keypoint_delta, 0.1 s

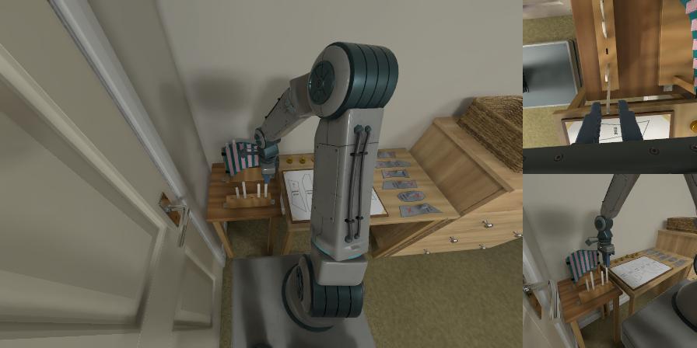R 21 627 482, 0 100 0, -8 0 100, 22. Camera 783, 0 78 63, 100 0 0

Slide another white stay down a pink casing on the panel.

R500500500498500522502500478
